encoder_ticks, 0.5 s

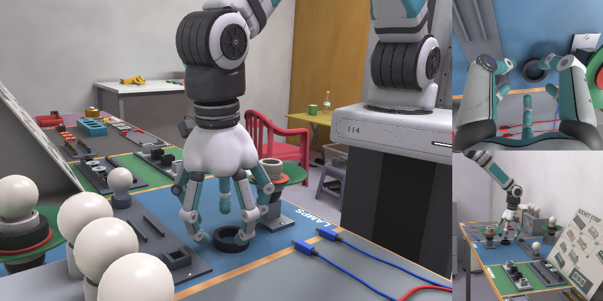R joints 6 32 100 -1 53 -117, 578 -60 46, -10 -1 -99, -36 93 3, 72, tips 0 -44 147, 41 -14 146, 26 36 146, -26 35 146, -41 -13 146. Torso joints 619. Camera 928 259 289, -71 -64 -28, -67 74 2
2118,2416,3189,2033,2652,720,72,0,-44,147,41,-14,146,26,36,146,-26,35,146,-41,-13,146,619

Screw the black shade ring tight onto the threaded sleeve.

2122,2425,3225,2037,2603,720,72,0,-44,147,42,-14,146,26,36,146,-26,35,146,-41,-13,146,619
